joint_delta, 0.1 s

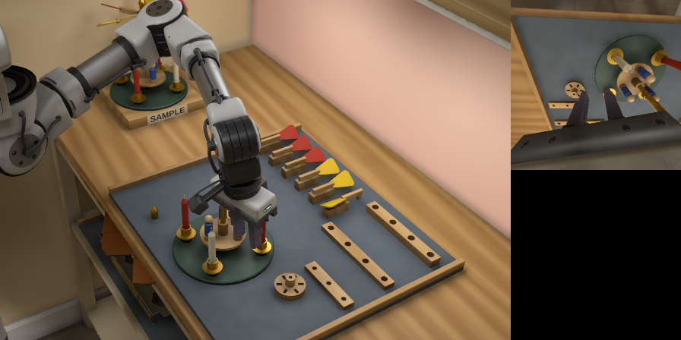R joints -18 105 87 122 -97 -88 60, 557 -274 128, 13 4 -99, -27 96 0, 28. Torso joints 661. Base. Camera 69 -1061 973, 43 67 -60, 85 -52 2

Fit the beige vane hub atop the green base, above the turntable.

R540460535404508518560500 B500500500
